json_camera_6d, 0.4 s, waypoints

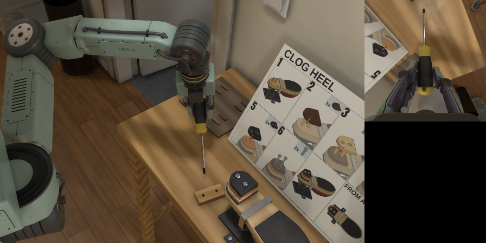R 43 -33 1023, 10 49 86, -99 4 10, 33. Base. Camera 1691, 0 -66 -75
{"arm": {"position": [0.043, -0.033, 1.023], "rotation": [-0.009, 0.869, -0.495, -0.994, 0.044, 0.095], "gripper": 0.033}, "base": [0.000, 0.000, 0.000]}

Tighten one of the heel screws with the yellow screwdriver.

{"arm": {"position": [0.078, -0.044, 0.973], "rotation": [-0.056, 0.993, 0.100, -0.987, -0.070, 0.145], "gripper": 0.028}, "base": [0.000, 0.000, -0.001]}
